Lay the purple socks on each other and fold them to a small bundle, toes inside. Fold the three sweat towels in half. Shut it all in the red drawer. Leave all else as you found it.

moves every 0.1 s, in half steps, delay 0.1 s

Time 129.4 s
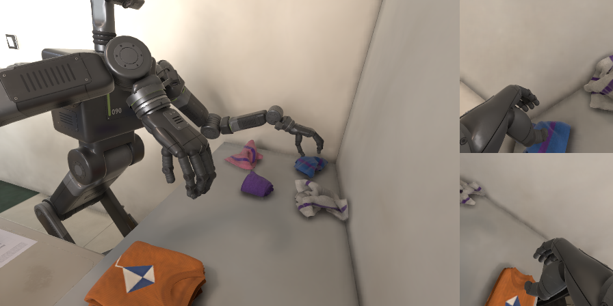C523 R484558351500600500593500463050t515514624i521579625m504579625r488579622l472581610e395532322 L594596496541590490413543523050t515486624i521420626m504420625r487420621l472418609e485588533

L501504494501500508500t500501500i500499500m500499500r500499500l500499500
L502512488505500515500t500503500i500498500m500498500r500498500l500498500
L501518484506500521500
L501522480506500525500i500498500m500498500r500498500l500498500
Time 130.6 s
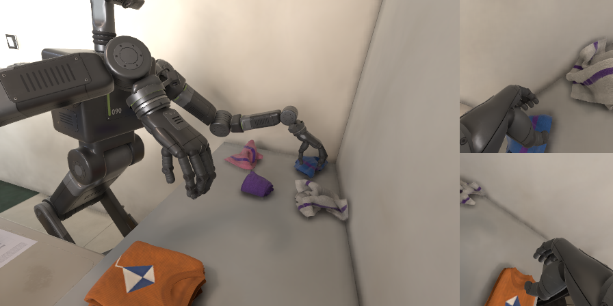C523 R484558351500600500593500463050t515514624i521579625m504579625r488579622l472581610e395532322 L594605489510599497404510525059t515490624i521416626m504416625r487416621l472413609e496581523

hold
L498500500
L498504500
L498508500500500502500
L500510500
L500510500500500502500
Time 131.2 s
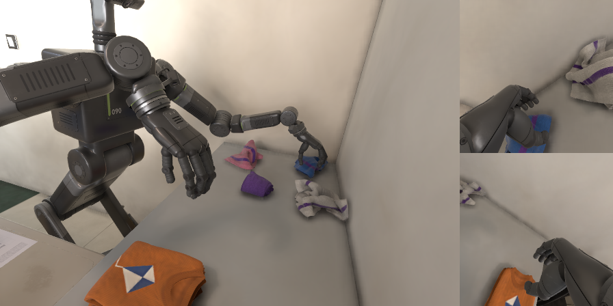C523 R484558351500600500593501463050t515514624i521579625m504579625r488579622l472581610e395532322 L594607489509600497404510525059t515490624i521416626m504416625r487416621l472413609e496581523

L500510500
L500508500500500502500
L500510500
L500508500500500502500
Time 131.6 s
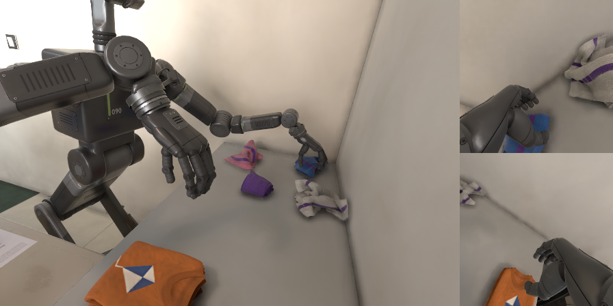C523 R484559351500600500593501463050t515514624i521579625m504579625r488579622l472581610e395532322 L595609489508600498404508525059t515490624i521416626m504416625r487416621l472413609e496581522

L500510500
L500510500502500502500
L498510500
L500508500500500502500
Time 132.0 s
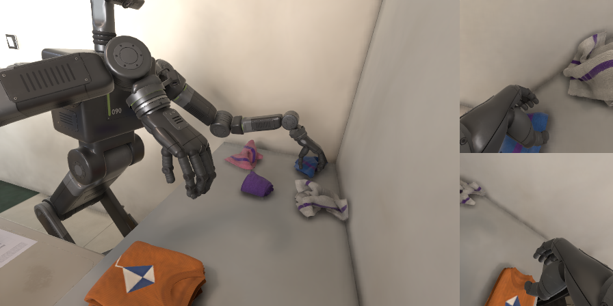C523 R484559351500600500593501463050t515514624i521579625m504579625r488579622l472581610e395532322 L595612489507600498404507526059t515490624i521416626m504416625r487416621l472413609e497581521

L500510500
L500510500500500502500
L498510500
L498510500500500502500
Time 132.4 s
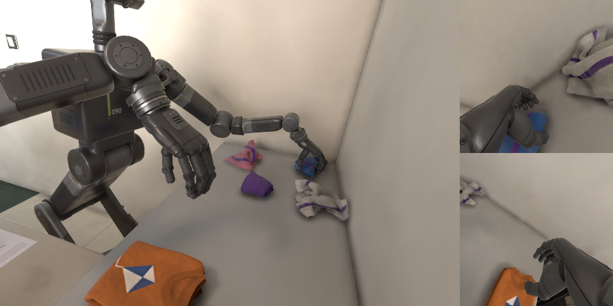C523 R484559351500600500593501463050t515514624i521579625m504579625r488579622l472581610e395532322 L595614488505600499403505526059t515490624i521416626m504416625r487416621l472413609e497581520

L498510500500500502500
L498510500500500502500
L498510500
L498510500
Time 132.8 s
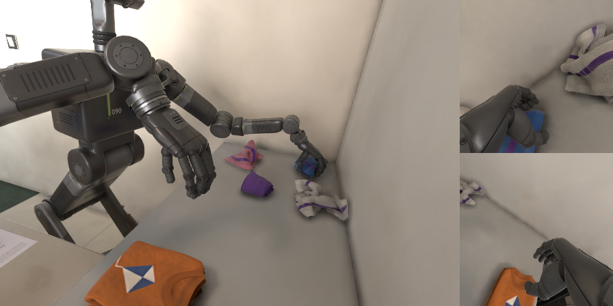C523 R484559351500600500593501463050t515514624i521579625m504579625r488579622l472581610e395532322 L595616489504600499403504526059t515490624i521416626m504416625r487416621l472413609e497581520

L498510500
L498510500
L498510500
L498510500
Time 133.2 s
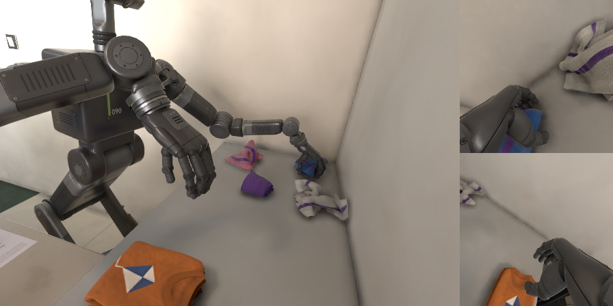C523 R484559351500600500593501463050t515514624i521579625m504579625r488579622l472581610e395532322 L595619488504600499403504526059t515490624i521416626m504416625r487416621l472413609e496582519

L500510500
L500508500
L498498500
hold
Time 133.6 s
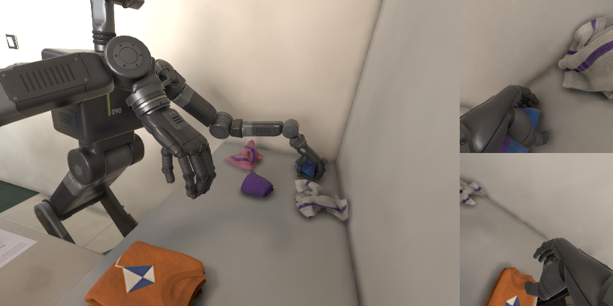C523 R484558351500600500593500463050t515514624i521579625m504579625r488579622l472581610e395531322 L595621488504600499403504526060t514491624i521416626m504416625r487416621l472413609e496582519

Lt501500500
hold
hold
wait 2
L498498500500500500500
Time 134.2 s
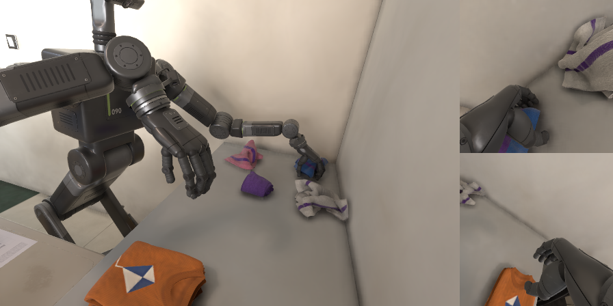C523 R484559351500600500593501463050t515514624i521579625m504579625r488579622l472581610e395532322 L595621488504600499403504526059t515490624i521416626m504416625r487416621l472413609e496582519

L498500500
Lt501501500
L500500500t501500500r500501500l500501500
L500502500t500497500i500501500m500501500r500505500l500505500
Lt500489500i500505500m500503500r500506500l500506500
Lt501480498i500509499m500505499
Lt502475496i500512499m500507499
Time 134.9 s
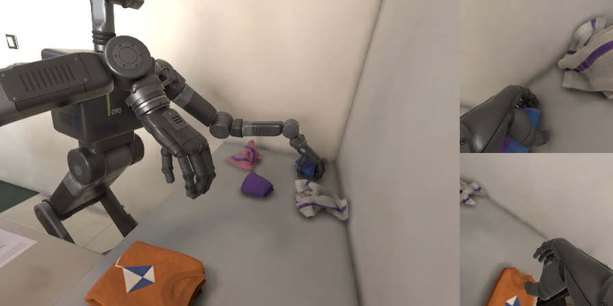C523 R484558351500600500593500463050t515514624i521579625m504579625r488579622l472581610e395532322 L595621488503600499403503526049t515484624i521420625m504419625r487421621l472419609e497582519

Lt501482497i500509499m500507499r500504500l500504500
Lt499512502i500497501m500500501r500499500l500499500
Li500493501
L496498503i500492501
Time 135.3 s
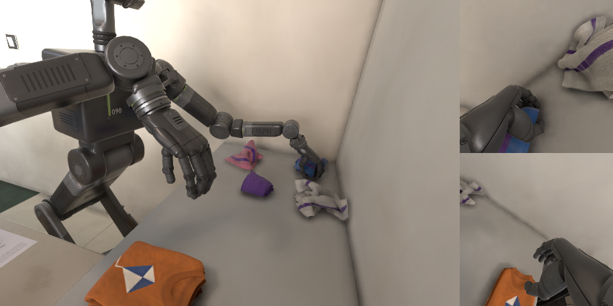C523 R484559351500600500593501463050t515514624i521579625m504579625r488579622l472581610e395532322 L596621488504600499403504526039t515477624i521423626m504422625r487421621l472419609e497582519

Lt499513501i500497500
Lt500510500
Li500501500
Lt500504500m500501500l500502500
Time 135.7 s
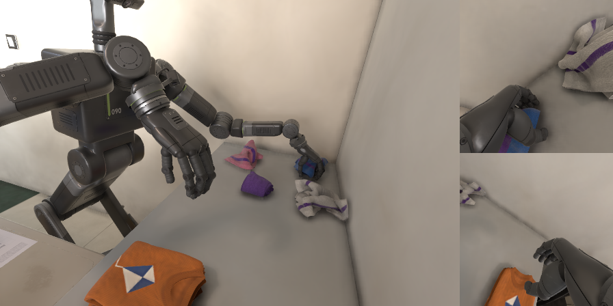C523 R484559351500600500593501463050t515514624i521579625m504579625r488579622l472581610e395532322 L596621488504600499403504526051t515487625i521420626m504421625r487420621l472419609e497582519

Lt500498500i500501500r500505500l500505500
Lt500488499i500505499m500503499r500506500l500505500
Lt501480497i500509499m500505499
Lt502474495i500512498m500506499l500502500
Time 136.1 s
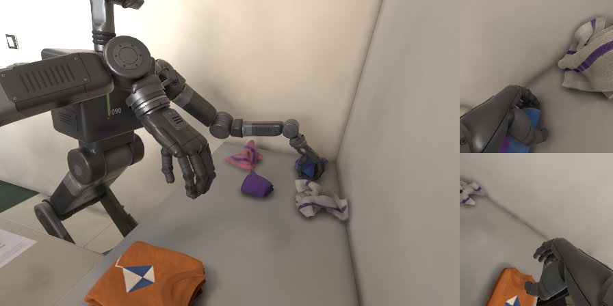C523 R484558351500600500593500463050t515514624i521579625m504579625r488579622l472581610e395532322 L595621488503600499403503526040t515479624i521425625m504424625r487426621l472423609e497582519

Lt501484497m500506500r500504500l500504500
Lt499509502i500498501m500499501r500500501l500502500
L498498500t498511504i500496502m500499501r500502500l500503500
Lt499503502i500500501m501500500r500505500l500505500
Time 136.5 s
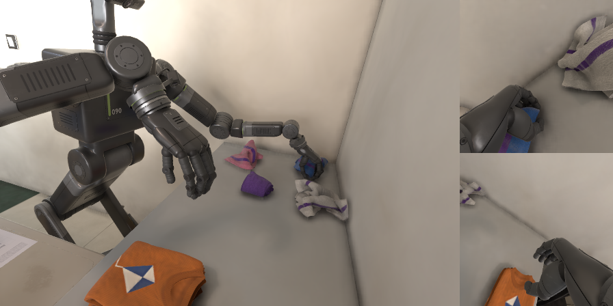C523 R484559351500600500593501463050t515514624i521579625m504579625r488579622l472581610e395532322 L595621488504600499403504526028t516471623i521429625m504426625r487427622l472426609e496582519

Lt500494499i500505499m500503499
L498504500t500496499r500505500l500504500
Lt500496499m500503500r500503500l500503500
Lt500500501m500501500
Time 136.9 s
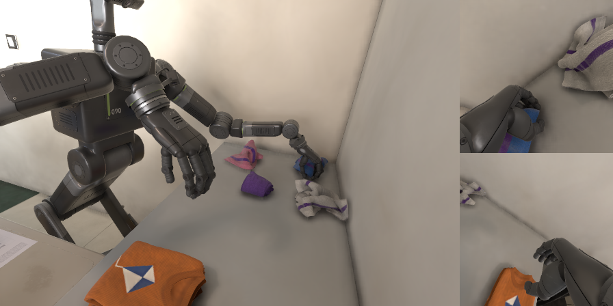C523 R484558351500600500593500463050t515514624i521579625m504579625r488579622l472581610e395532322 L595621488504600499403504526021t515468623i521434624m504430625r487434622l472432609e496582519

Lt501494499i500503500m500502500
Lt501486496i500507499m500504499r500501500
Lt502482494i500509498m500505499r500501500l501501500
Li499508498m500506499r500502500l501502500
Lt501492497i499506498r500503500l500503500
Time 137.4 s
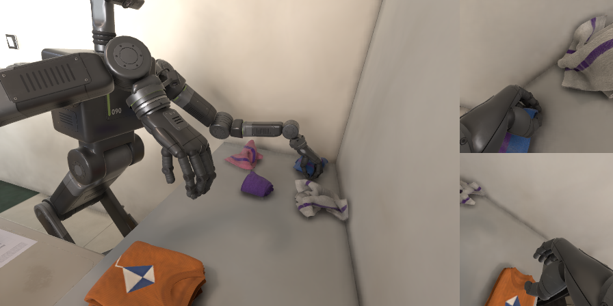C523 R484559351499600500593501463050t515514624i521579625m504579625r488579622l472581610e395532322 L596621488504600499403504526002t516454619i521440623m504435624r487435622l473433609e496582519

L496500503t501495499m500503500r500503500l500503500
Lt500498500i500504500r500503500l500503500
Lt500502501i500502500
Lt500505502i500501501m500500501r500502500l500503500
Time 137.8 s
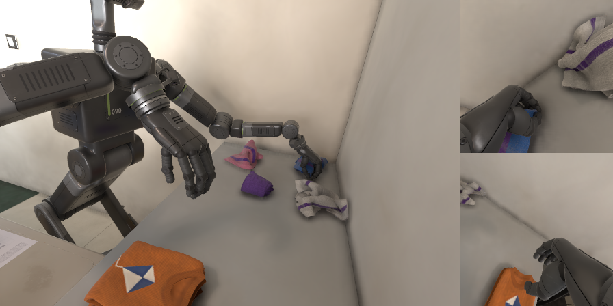C523 R484558351500600500593500463050t515514624i521579625m504579625r488579622l472581610e395531322 L595621488504600499403504526001t516454620i521440624m504437624r487439622l473437609e496582519

L498502500t500506502r500502500
Lt500500501i500503499m500501500
Lt500496499i500503499m500502500r500502500l500501500
Lt501488496i500507498m500504499l500501500
Lt501488495i500507498m500504499
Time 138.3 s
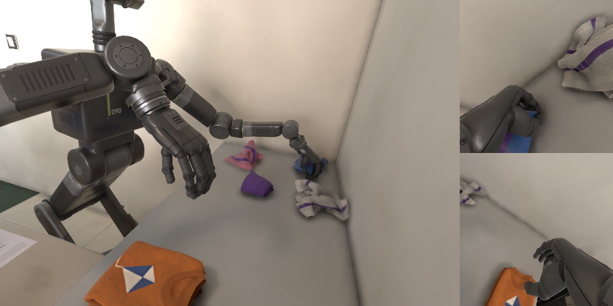C523 R484559351500600500593501463050t515514624i521579625m504579625r488579622l472581610e395532322 L595621488504600499403504526001t516456621i521443624m504438624r487441622l472439609e496582519

Lt501489495i500507498m500504499r500501500l500502500
Lr500502500
L498502500t502491496i499507498m500503499
Ll500501500
Lm501504499
Lr500501500l500501500
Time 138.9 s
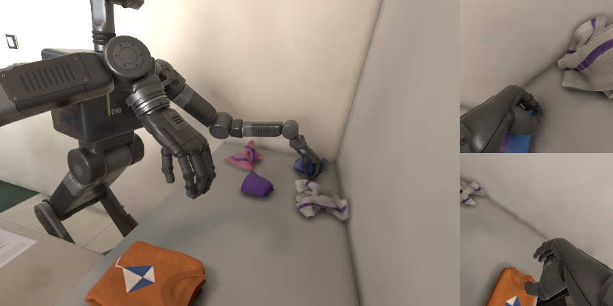C523 R484559351500600500593501463050t515514624i521579625m504579625r488579622l472581610e395532322 L595621488504600499403504526000t515452620i520445624m504440624r487444622l472441609e496582519

Lt502490496i500507497
Ll500501500
Lm500504499
Ll500501500
Li500508498
hold
Lt502489495r500501500
L498498500500500500500i499509497m500505498l500501500
L496496501
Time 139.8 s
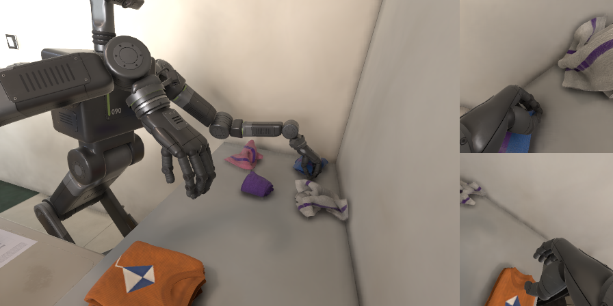C523 R484559351500600500593501463050t515514624i521579625m504579625r488579622l472581610e395532322 L595621488504600499403504526000t515452620i521445624m504441624r487445622l472443609e496582519

L496494501r500501500
L496490501t502488495l500501500
L496484501
L494478499500500500500
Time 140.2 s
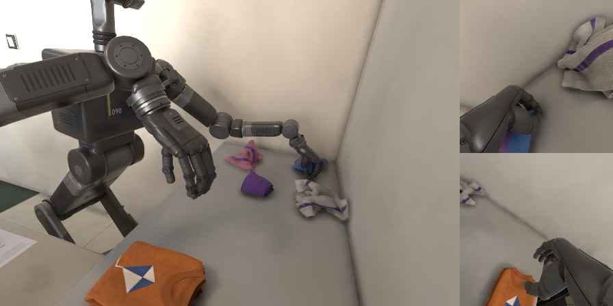C523 R484559351500600500593501463050t515514624i521579625m504579625r488579622l472581610e395532322 L595620488504600499403504526000t515452621i521445625m504441624r487446622l472444609e496582519

L494478499
L496478499i499509496
L496478499m500506498
L496480499
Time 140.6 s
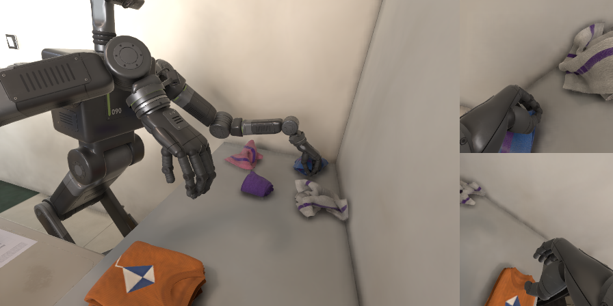C523 R484558351500600500593501463050t515514624i521579625m504579625r488579622l472581610e395531322 L594616488504600499403504526000t515452621i521445625m504441625r487446622l472444609e496582520

L494482499
L496484499r500501500
L496486499m501505498
hold
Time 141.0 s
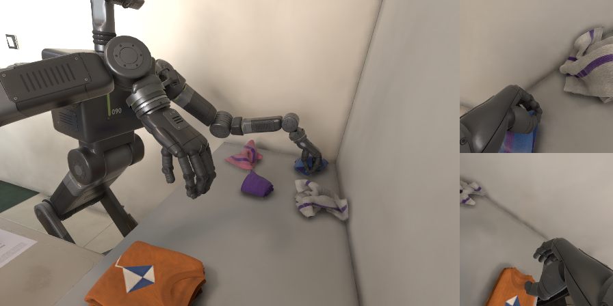C523 R484558351500600500593501463050t515514624i521579625m504579625r488579622l472581610e395532322 L594613488504600499403504526000t515452621i521445624m503441625r487447622l472444609e496581521

hold
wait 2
L498490502
L497484505500500498500
L497478507
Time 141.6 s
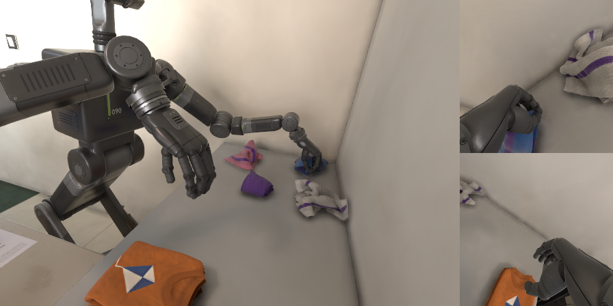C523 R484559351500600500593501463050t515514624i521579625m504579625r488579622l472581610e395532322 L594612488504600499403504526000t515452621i521445624m504441625r487447622l472444609e496581521

L495480507499500496500
L495476507
L493476507499502496500
L495472507
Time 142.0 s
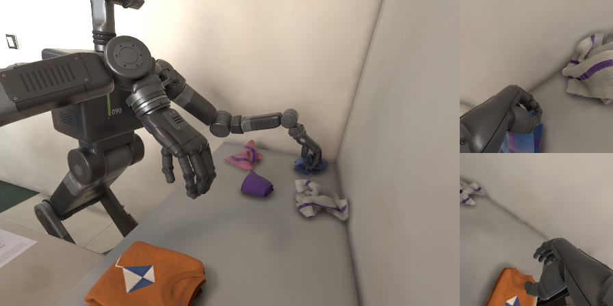C523 R484558351500600500593501463050t515514624i521579625m504579625r488579622l472581610e395532322 L593608489506600499404506526000t515452621i521445624m504441625r487447622l472444609e496581523

L495472505497502496500
L495470507497500496500
L493468507499500496500
L491468508499500496500
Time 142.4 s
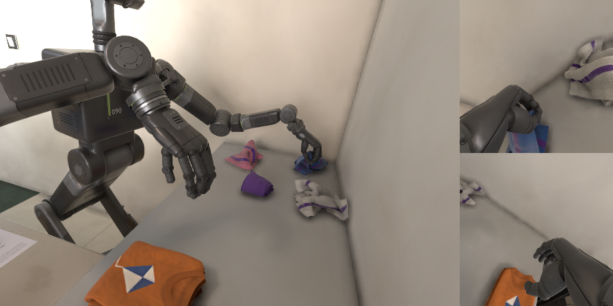C523 R484559351500600500593501463050t515514624i521579625m504579625r488579622l472581610e395532322 L592603490509600497404509526000t515452621i521445624m504441625r487447622l472444609e496581525

L491466508499502496500
L491464508497502496500
L493462507497502494500
L491462508
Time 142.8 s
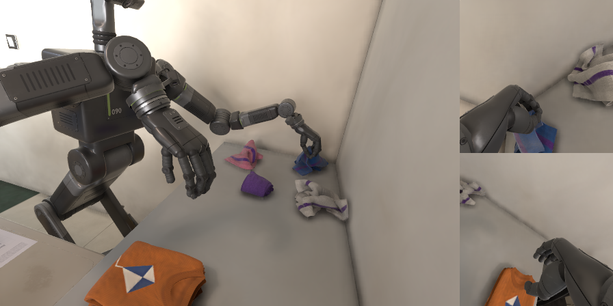C523 R484558351500600500593501463050t515514624i521579625m504579625r488579622l472581610e395532322 L591597492511599496405512527000t515452621i521445624m504441625r487447622l472444609e495580527

L491460508499500494500
L491458506499502494500
L489456506499502494500
L489454506499502494500
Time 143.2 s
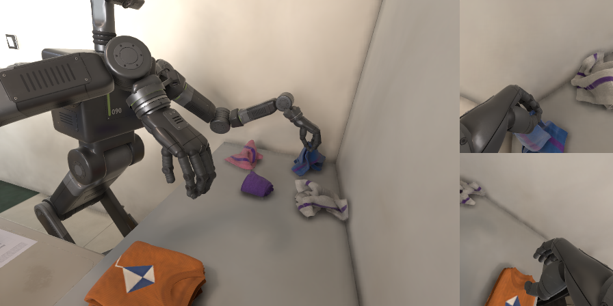C523 R484559351500600500593501463050t515514624i521579625m504579625r488579622l472581610e395532322 L590589493515599495405516528000t515452621i521445624m504441625r487447622l472444609e495579530

L488454504497504492500
L487454504497506492500
L487452504497506492500
L487448506497506492500
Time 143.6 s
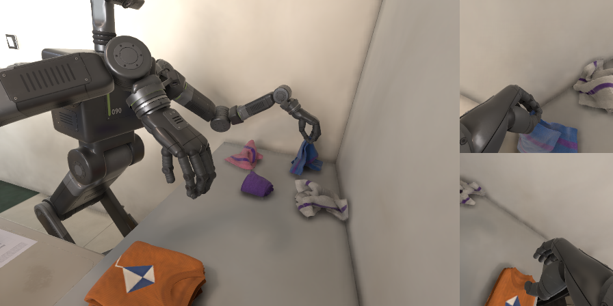C523 R484559351500600500593501463050t515514624i521579625m504579625r488579622l472581610e395532322 L588580494520598493407521531000t515452621i521445624m504441625r487447622l472444609e495577532

L487446504497506492500
L485446505497506492500
L485446505497506492500
L485444505496506490500
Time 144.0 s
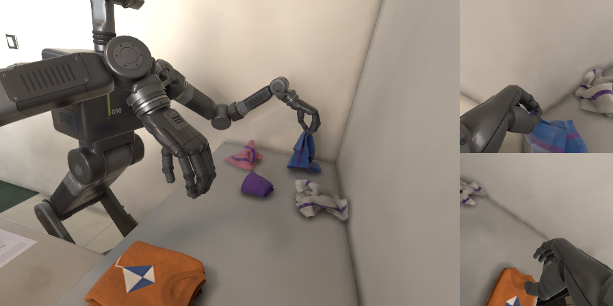C523 R484559351500600500593501463050t515514624i521579625m504579625r488579622l472581610e395532322 L586570495525596490410527534000t515452621i521445624m504441625r487447622l472444609e495575535

L484448503497506492500
L488466502
L494484501500500498500
hold
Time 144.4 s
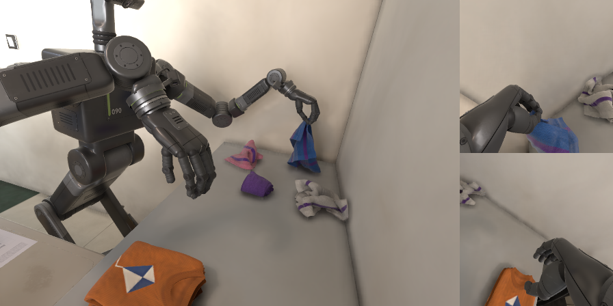C523 R484558351500600500593501463050t515514624i521579625m504579625r488579622l472581610e395532322 L584562495528595488412531536000t515452621i521445624m504441625r487447622l472444609e496574536

hold
hold
hold
hold
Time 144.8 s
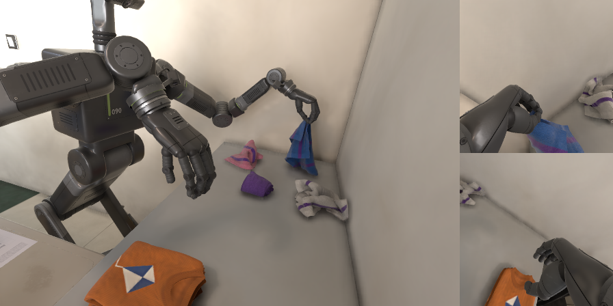C523 R484559351500600500593501463050t515514624i521579625m504579625r488579622l472581610e395532322 L584562495529595488412531536000t515452621i521445624m504441625r487447622l472444609e496574536

hold
L492476501499502496500
L486456502497506492500
L485444505496506490500
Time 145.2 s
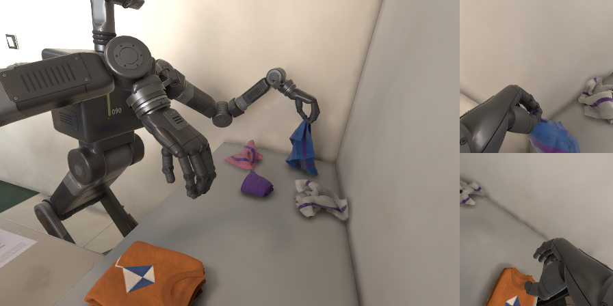C523 R484559351499600500593501463050t515514624i521579625m504579625r488579622l472581610e395532322 L583560495530595487413533536000t515452621i521445624m504441625r487447622l472444609e496573537

L482448503497506492500
L484450503497506492500
L484450503497506492500
L484452503497506492500
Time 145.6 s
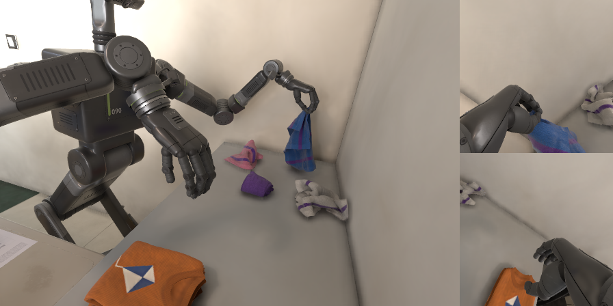C523 R484558351500600500593501463050t515514624i521579625m504579625r488579622l472581610e395532322 L581550496535592483416538539000t515452621i521445624m504441625r487447622l472444609e497570538

L484454501497506492500
L484456501497506492500
L484458499497508492500
L484458499497508492500
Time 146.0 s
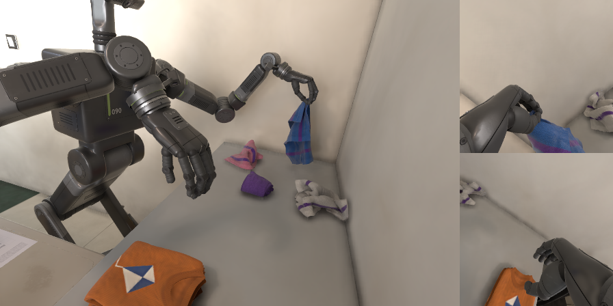C523 R484559351500600500593501463050t515514624i521579625m504579625r488579622l472581610e395532322 L578541496538590480420543541000t515452621i521445625m504441625r487447622l472444609e498568539

L483462497495508495500
L483464497495506495500
L483464495497506494500
L483464495497506494500
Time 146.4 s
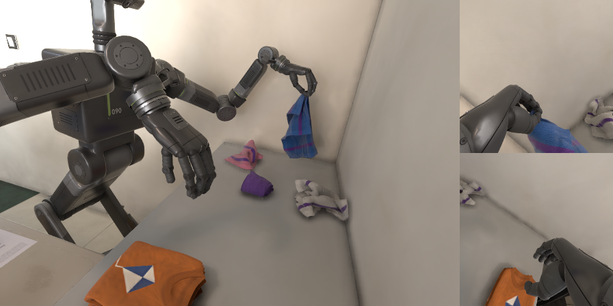C523 R484559351500600500593501463050t515514624i521579625m504579625r488579622l472581610e395532322 L576534495541588475424548544000t515452621i521444625m504441625r487447622l472444609e499566539

L483466495497506494500
L483470493497506494500
L485472492497506494500
L485472492497506496500
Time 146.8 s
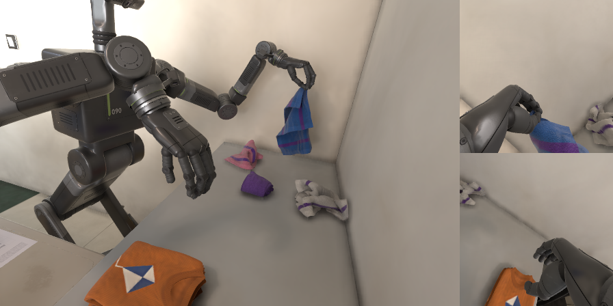C523 R484558351500600500593501463050t515514624i521579625m504579625r488579622l472581610e395532322 L573528493543586472428552546000t515452621i521444625m504441625r487447622l472444609e500564539

L485474492497504496500
L485474492497504496500
L485476492497504496500
L487478494497506496500
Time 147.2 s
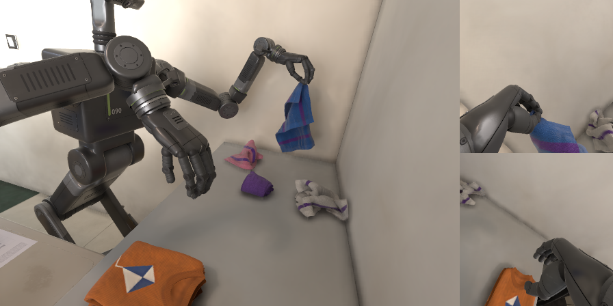C523 R484559351500600500593501463050t515514624i521579625m504579625r488579622l472581610e395532322 L570523492544584469431554547000t515452621i521444625m504441625r487447622l472444609e501563538

L487480494497504496500
L489480494497504496500
L489482494497504496500
L491488497
